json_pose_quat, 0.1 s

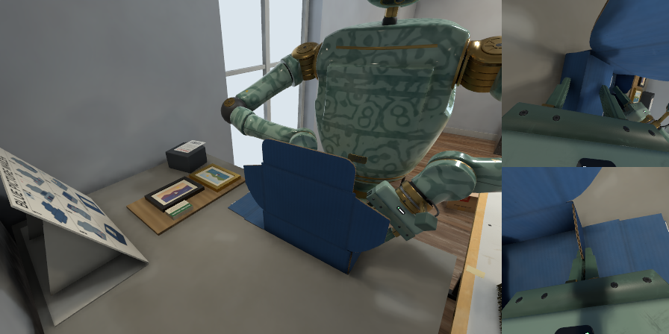R 449 -111 23, 58 -3 -82, -2 -100 2, 3. L 459 105 70, 35 -58 -74, -2 -79 61, 56. Base. Camera 915 194 474, -67 -57 -48, -62 78 -5
{"right": {"position": [0.449, -0.111, 0.023], "rotation": [0.011, 0.953, -0.007, 0.304], "gripper": 0.003}, "left": {"position": [0.459, 0.105, 0.070], "rotation": [0.319, 0.931, 0.049, 0.172], "gripper": 0.056}, "base": [0.000, 0.000, 0.000]}

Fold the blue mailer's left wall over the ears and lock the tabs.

{"right": {"position": [0.450, -0.110, 0.019], "rotation": [0.022, 0.951, -0.006, 0.308], "gripper": 0.000}, "left": {"position": [0.459, 0.101, 0.065], "rotation": [0.259, 0.943, 0.047, 0.203], "gripper": 0.052}}
